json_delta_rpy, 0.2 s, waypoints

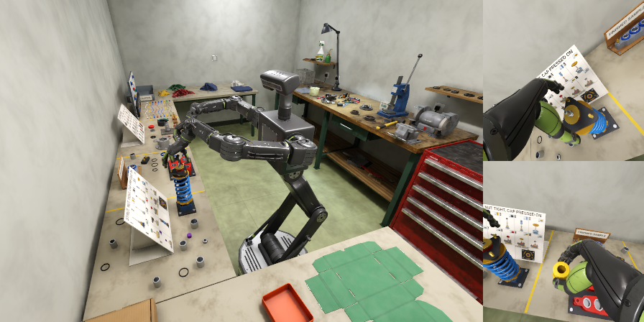R 496 -367 307, 9 49 -87, 98 -19 -1, 31, tips 16 22 124, 24 67 125, 6 68 125, -10 43 56, -22 42 51. L 557 -124 306, 0 1 -100, -100 2 0, 96, tips 15 12 123, 24 -106 124, 6 -106 126, -10 -40 66, -21 -39 59. Base. Camera 607 951 929, -30 -80 -51, -94 35 0

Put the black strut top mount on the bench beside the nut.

{"right": {"position": {"x": 0.1, "y": 1.3, "z": 0.7}, "grip": 0.17, "thumb": {"thumb_x": 1.6, "thumb_y": 21.1, "thumb_z": -5.1}, "index": {"index_x": -1.8, "index_y": -10.7, "index_z": -3.0}, "middle": {"middle_x": -0.2, "middle_y": -9.6, "middle_z": -3.6}, "ring": {"ring_x": -0.4, "ring_y": -0.5, "ring_z": 0.5}, "little": {"little_x": 0.7, "little_y": -0.8, "little_z": 0.7}}, "left": {"position": {"x": 0.7, "y": 0.9, "z": -29.3}, "rotation": {"roll": -0.3, "pitch": -0.2, "yaw": 0.0}, "thumb": {"thumb_x": 0.1, "thumb_y": 0.0, "thumb_z": 0.0}, "index": {"index_x": 0.2, "index_y": -0.8, "index_z": 0.2}, "ring": {"ring_x": -0.1, "ring_y": 0.2, "ring_z": -0.5}, "little": {"little_x": 0.3, "little_y": 0.0, "little_z": 0.0}}, "base": {"forward": 0.1, "left": 0.0, "turn_left": 0.0}}
